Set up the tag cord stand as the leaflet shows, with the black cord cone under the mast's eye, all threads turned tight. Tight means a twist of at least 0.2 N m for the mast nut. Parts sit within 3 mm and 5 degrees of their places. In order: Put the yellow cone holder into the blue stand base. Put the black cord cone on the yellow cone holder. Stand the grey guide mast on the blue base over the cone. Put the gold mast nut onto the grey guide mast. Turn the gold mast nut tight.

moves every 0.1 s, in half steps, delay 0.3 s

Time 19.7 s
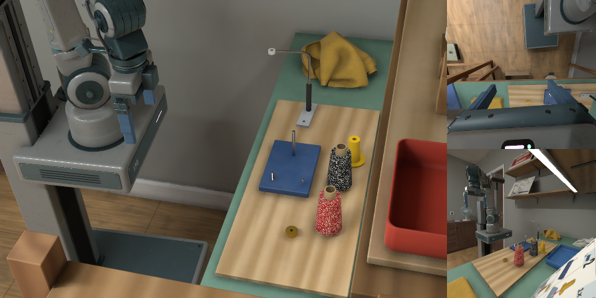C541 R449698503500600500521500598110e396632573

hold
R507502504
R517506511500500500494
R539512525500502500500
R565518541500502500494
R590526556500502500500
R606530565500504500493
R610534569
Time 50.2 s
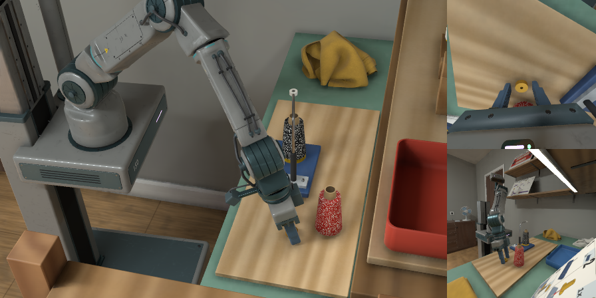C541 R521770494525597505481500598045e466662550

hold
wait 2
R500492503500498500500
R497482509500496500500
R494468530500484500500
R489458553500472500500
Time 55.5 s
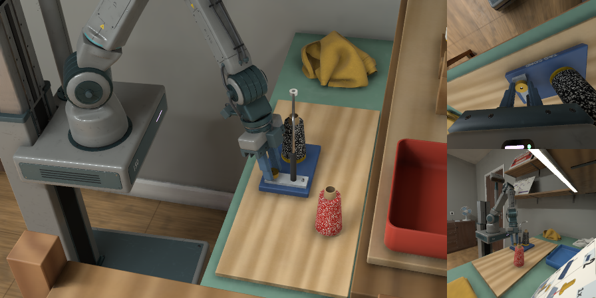C541 R512763532520597484561501579025e456647589

R500500500500392500500
R501498499500378500500e473488412
R500498497500374500500
R501500501501374501500
R500500500501380501500
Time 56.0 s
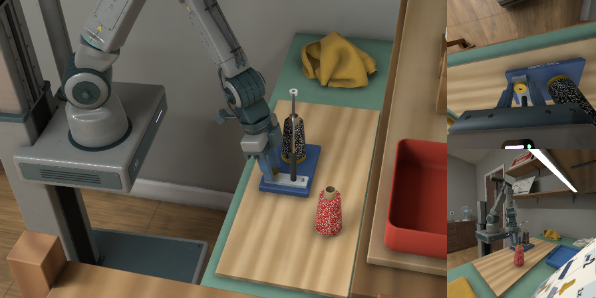C541 R512763533524597493527500596033e453644580

R500500500501406499500e513516463
R500500500501440499486
R499500501500490500500
R500502500500538500500
R500502500500582500500
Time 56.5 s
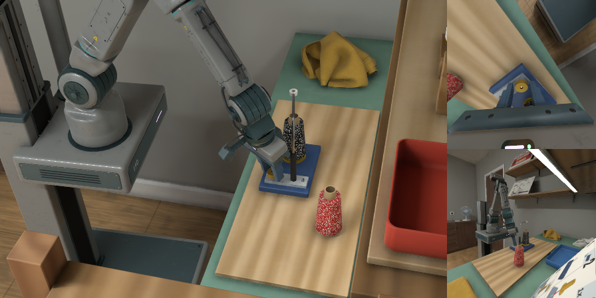C541 R512763533518597517432500573033e452646564

R499502501500608500500
R499502501500622500500
R499500501500626500500
R497500503501626501500e525506588
R497500503500620500500
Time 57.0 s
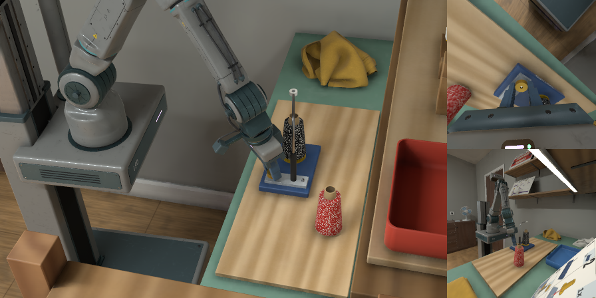C541 R513763533524597509464500593025e451645569

R499500504501594499500
R499500504501562499510
R499500504503512500508
R500500503500464500500
R500500497500420500500e469478430
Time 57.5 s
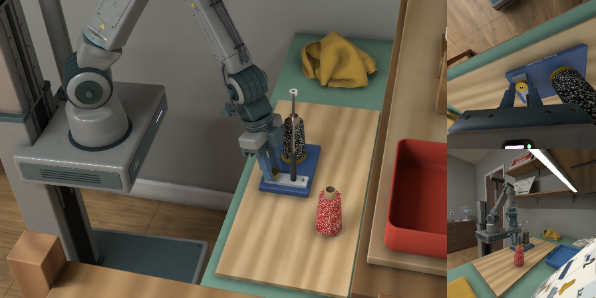C541 R512763532520597484561501579025e456647589

R499500499501392501500
R500500500501378501500
R500498497500374500500e484500423
R500498500501376499500
R501500501500380500500
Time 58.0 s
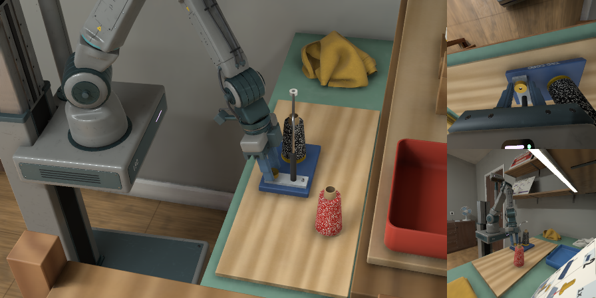C541 R512763533524597493527500596033e453644580

R500500500500404500500
R500500500500438500486
R499500501500490500500
R500502500500538500500
R500502500500582500500e496490537
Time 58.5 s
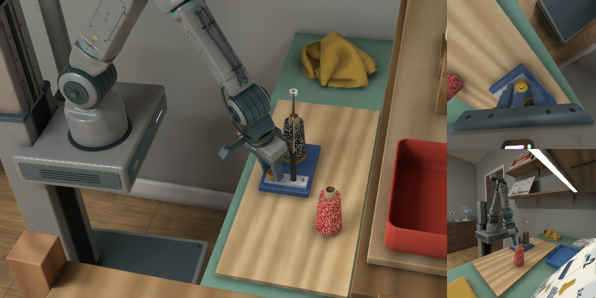C541 R512763533518597517431500573033e452646564

R499502501500608500500
R499502501500622500500
R499500501501626499500
R497500503501626499500e524506585
R499500504501620499500
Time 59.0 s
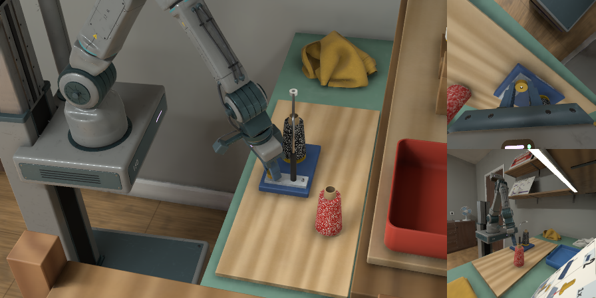C541 R512763533523597508464501593026e451645569

R499500504501596499500
R499500504501562499510
R499500504503510500508
R499500504503462500500
R500500497501420501500
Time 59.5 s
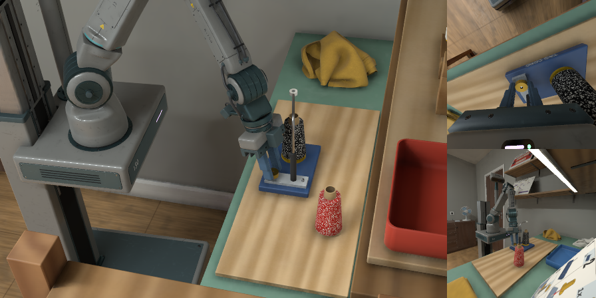C541 R512763532520597484561501579025e456647589

R500500497500392500500e467482415
R500500500500380500500
R500498500500376500500
R501498499501374501500
R500500500501380501500
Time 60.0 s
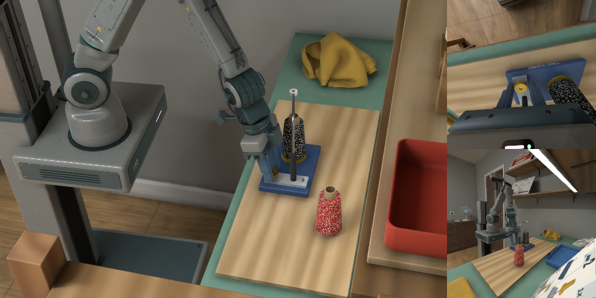C541 R512763533524597493527500596033e453644580

R500502500500404500500
R500500500501438499486
R500500500500490500500e504502501
R500500500500538500500e499494521
R500500500500582500500
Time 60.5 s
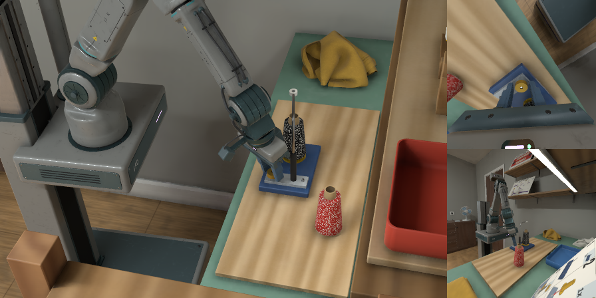C541 R512763533518597517431500573033e451646563

R499500501500608500500
R499500501500622500500
R499500501500626500500
R499500501500626500500e523506587
R499500504501618499500
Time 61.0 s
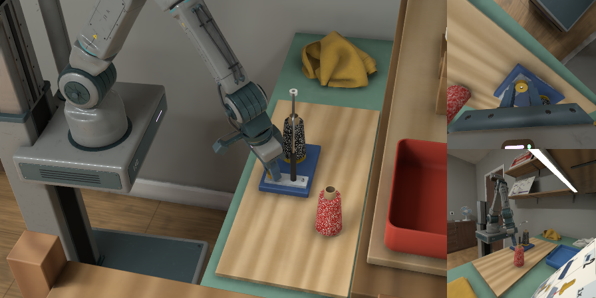C541 R512763533523597509464500593025e451645568

R499498504501594499500
R499498504501564499500
R500498506501534499500
hold
hold
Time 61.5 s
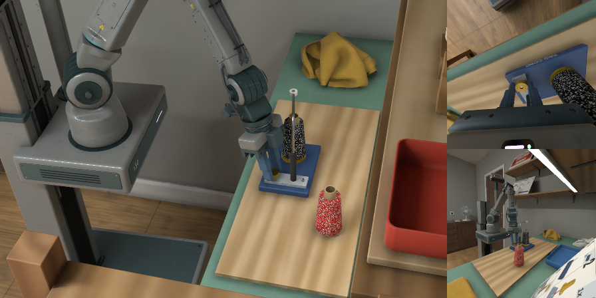C541 R512763532520597484561500579025e456646588

hold
R499498504501476501510
R499498504501448501508e480484457
R499500499500416500500
R500502497500392500500
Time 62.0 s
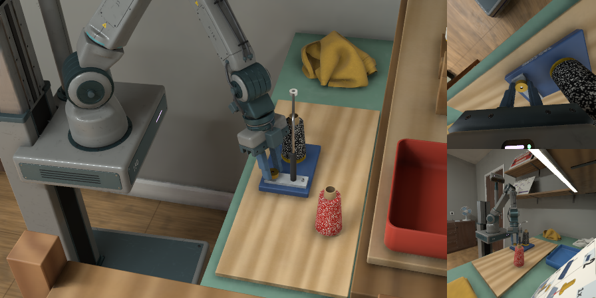C541 R512763532517597481572500569025e458648592

R500500497501378501500
R500498500501374501500e484502423
R501498501503376500500
R501500501501382499500
R499500499500406500500
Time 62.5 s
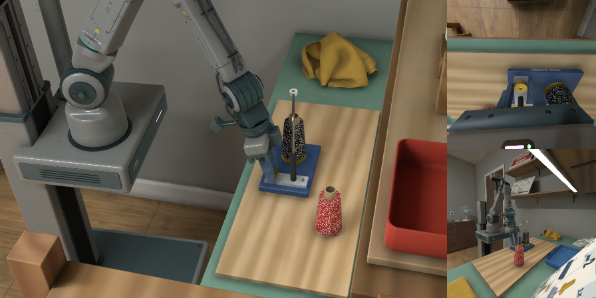C541 R512763533524597498505501600033e451644574

R499502499500438500487
R500500503500488500500
R500500500500538500500e499494518
R500500500500582500500
R500500500500608500494
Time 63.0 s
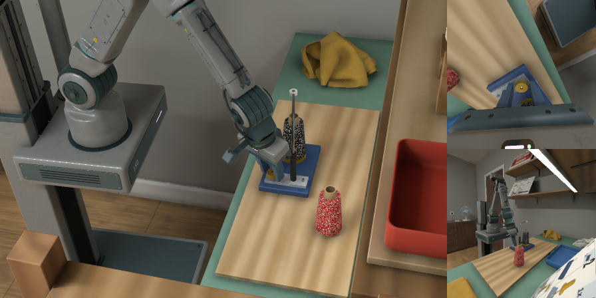C541 R512763533517597519425500567026e451647562

R499500501500620500500
R499500501500624500500e510496575
R499500501500624500500
R500500503501620499500
R500500503501594499500
